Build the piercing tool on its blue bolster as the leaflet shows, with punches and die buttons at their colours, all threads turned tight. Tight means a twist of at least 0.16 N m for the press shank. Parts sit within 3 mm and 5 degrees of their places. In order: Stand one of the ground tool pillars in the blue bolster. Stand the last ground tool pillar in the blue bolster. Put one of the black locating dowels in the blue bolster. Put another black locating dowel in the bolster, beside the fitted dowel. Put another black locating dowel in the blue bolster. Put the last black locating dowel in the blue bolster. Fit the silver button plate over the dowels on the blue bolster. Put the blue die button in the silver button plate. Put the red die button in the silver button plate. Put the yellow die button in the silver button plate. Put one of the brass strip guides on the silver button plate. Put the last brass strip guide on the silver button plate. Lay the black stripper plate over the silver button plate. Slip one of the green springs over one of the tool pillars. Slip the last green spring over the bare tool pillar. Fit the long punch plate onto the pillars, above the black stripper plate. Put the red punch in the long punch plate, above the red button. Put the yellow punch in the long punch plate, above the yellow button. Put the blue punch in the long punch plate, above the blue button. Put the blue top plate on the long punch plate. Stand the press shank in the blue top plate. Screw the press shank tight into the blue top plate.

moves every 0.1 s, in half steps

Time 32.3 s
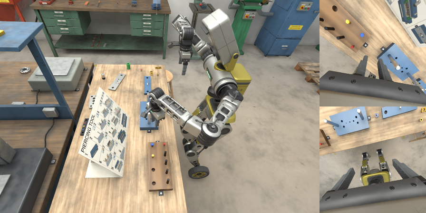C546 R543648476500600500492500600110e539607547 L506690398500600501443499582029e562644353

L538502402
L538502402e571500464
L538502402
L538510405
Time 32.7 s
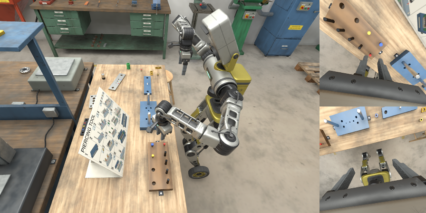C546 R543648476500600500492500600110e539607547 L514691377500600501443499582029e578645345

L536526408
L531542419
L525552434
L518550454
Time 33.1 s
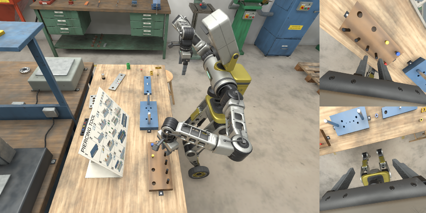C546 R543648476500600500492500600110e539607547 L521699360500600501443499582029e590649341

L510538471
L505522486
L503510494
hold
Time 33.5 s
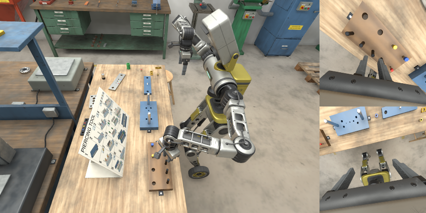C546 R543648476500600500492500600110e539607547 L522704356500600501443500582029e593650341

hold
hold
L500512500
L499526501499500499500
L499538501
